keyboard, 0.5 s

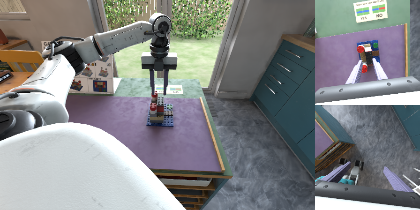R 396 156 -90, 0 100 0, 67 0 -74, 128. L 6 350 493, 0 100 1, 100 0 -5, 40. Base. Head 48 41. Camera 503, 0 66 75, 100 0 0

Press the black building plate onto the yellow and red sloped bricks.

L> a109 r29 s15
